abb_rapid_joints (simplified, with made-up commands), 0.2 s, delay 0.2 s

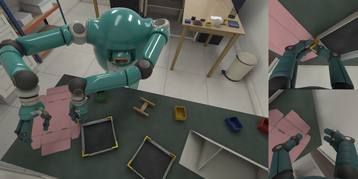R joints 79 83 -45 104 -109 81 -110, 589 -370 156, 50 -12 -86, 75 -45 49, 59, tips 0 -39 145, 12 38 147, -12 38 147. L joints 109 2 -66 57 -107 80 136, 498 -236 60, 19 -20 -96, 53 84 -8, 0, tips 0 7 145, 12 -9 147, -12 -8 146. Torso joints 433. Base. Camera 827 -8 749, -59 8 -80, 9 100 4
T_ROB_R: MoveAbsJ [79.3,83.4,-45.0,104.3,-109.0,81.2,-110.4], v10, fine, tool0;
T_ROB_R: g_MoveTo 59.3;
T_ROB_R: Set_thumb [0.0,-38.8,145.1];
T_ROB_R: Set_index [11.5,37.6,146.7];
T_ROB_R: Set_middle [-11.5,37.7,146.5];
T_ROB_L: MoveAbsJ [109.5,1.6,-66.3,56.7,-106.7,80.0,135.6], v10, fine, tool0;
T_ROB_L: g_MoveTo 0.0;
T_ROB_L: Set_thumb [0.0,7.0,145.2];
T_ROB_L: Set_index [11.5,-8.7,146.5];
T_ROB_L: Set_middle [-11.5,-8.1,146.2];
Set_torso [432.9];
Set_base [0.0,0.0,0.0];

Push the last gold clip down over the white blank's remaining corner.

T_ROB_R: MoveAbsJ [79.3,83.4,-45.0,104.3,-109.0,81.3,-110.3], v10, fine, tool0;
T_ROB_R: g_MoveTo 59.5;
T_ROB_R: Set_thumb [0.0,-39.1,145.1];
T_ROB_R: Set_index [11.5,38.0,146.7];
T_ROB_R: Set_middle [-11.5,37.7,146.3];
T_ROB_L: MoveAbsJ [109.0,1.1,-66.6,54.8,-106.5,79.3,132.5], v40, fine, tool0;
T_ROB_L: Set_thumb [0.0,-0.3,141.9];
T_ROB_L: Set_index [11.5,-1.2,143.5];
T_ROB_L: Set_middle [-11.5,-1.3,143.4];
Set_base [-0.1,0.2,0.0];
